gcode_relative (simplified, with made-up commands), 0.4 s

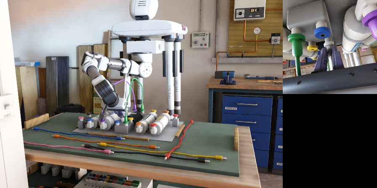R 657 32 100, -73 2 -68, -1 -100 -1, 13. Base. Camera 1785 527 429, -93 -32 -18, -32 95 -2

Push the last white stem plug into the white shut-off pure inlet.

G91 G1 X0.0 Y0.0 Z0.0 A0.0 B0.0 C0.0 S26.3
